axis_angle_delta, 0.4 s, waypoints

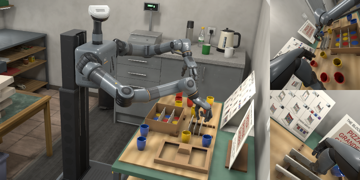R 737 -93 88, 0 0 -100, 100 -2 0, 24, tips 17 26 123, 25 67 125, 6 67 124, -13 40 66. L 596 206 212, -1 0 -100, -70 72 1, 96, tips 17 13 122, 29 -106 123, 6 -107 125, -13 -40 67. Base. Camera 825 -1721 878, -27 89 -37, 95 31 5

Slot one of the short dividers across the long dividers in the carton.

right position: 0.0 0.0 -2.5; rotation: -0.68 -0.11 0.72 0.6; gripper: 1.0; thumb: 0.0 0.7 0.0; index: -0.1 -1.0 0.0; middle: 0.0 -0.8 0.0; ring: 0.0 0.0 -0.1
left position: 0.0 0.0 0.0; thumb: 0.0 0.0 0.0; ring: 0.0 0.1 0.0
base: 0.0 0.0 0.0
